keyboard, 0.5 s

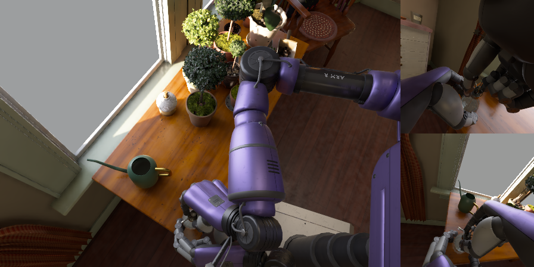R 22 959 128, -18 98 -12, -56 0 83, 12, tips 25 55 217, 29 106 219, 12 79 110, -18 75 98, -39 74 89. L 25 1021 123, -41 57 71, 86 0 50, 63, tips 24 -35 218, 42 -123 219, 11 -124 219, -18 -74 99, -39 -73 90. Camera 1062, 5 90 43, 100 -5 0

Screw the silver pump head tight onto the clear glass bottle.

R> e17 x12 L> d2 q15 x15
